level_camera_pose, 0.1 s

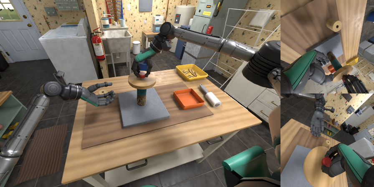R 14 297 478, 1 100 -1, -100 1 4, 29, tips 17 25 124, 21 69 126, 3 71 126, -12 64 122, -28 65 109. L -140 331 400, 86 -3 50, 4 -99 -11, 42, tips 15 -18 124, 21 -75 125, 4 -76 126, -12 -76 122, -27 -78 109. Base. Head -19 40. Camera 554, 1 67 74, 100 -1 0
R503574370501600499400501504029t500500500i500500500m500500500r500500500l500500500 L465583350586497550504401489042t500500500i500500500m500500500r500500500l500500500 B500500500 E500500

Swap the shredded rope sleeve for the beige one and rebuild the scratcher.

R503574370501600500405501467015t499505499i500497499m500498499 Li500501500l500499500
